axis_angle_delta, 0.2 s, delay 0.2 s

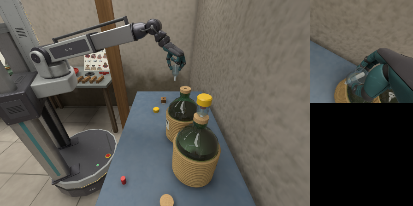R 672 -482 375, 0 0 -100, 75 -66 0, 32, tips 16 23 122, 25 71 123, 6 69 123, -8 29 64, -17 31 57. Base. Camera 240 -1096 623, 37 76 -54, 89 -45 -3

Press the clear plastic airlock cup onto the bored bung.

position: -2.1 -8.6 4.2; rotation: -0.05 0.04 -1.00 3.1; gripper: 1.7; thumb: 0.2 2.3 -0.7; index: -0.2 -1.3 -0.3; middle: 0.0 -1.0 -0.3; ring: 0.0 0.0 -0.2; little: 0.0 0.0 0.2
base: 0.0 0.0 0.0
